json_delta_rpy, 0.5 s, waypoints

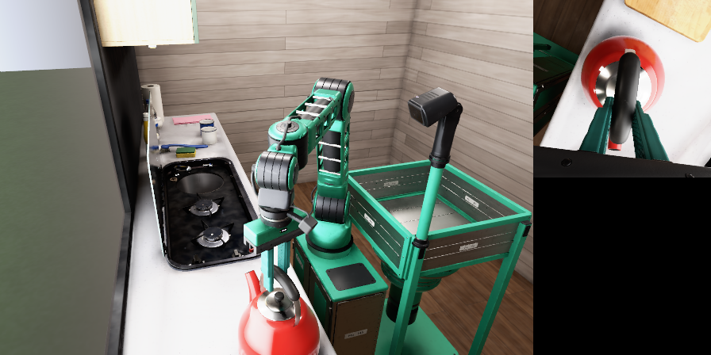R 609 383 185, 0 0 -100, 94 33 0, 26. Camera 792 966 762, -24 -86 -46, -96 27 0

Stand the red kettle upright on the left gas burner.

{"arm": {"position": {"x": 0.7, "y": -2.8, "z": 33.6}, "rotation": {"roll": 0.0, "pitch": 0.1, "yaw": -0.1}, "grip": 0.00}}
